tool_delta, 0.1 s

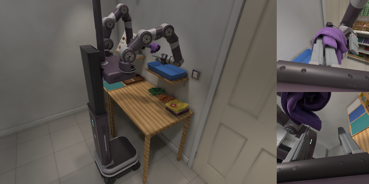R 157 406 1313, -77 4 63, 48 69 55, 68. L 137 329 1385, 92 6 -39, -39 29 -87, 7. Base. Camera 951, 1 50 86, 100 -2 0

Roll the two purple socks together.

R503497494500499513502 L500500500 B500500500
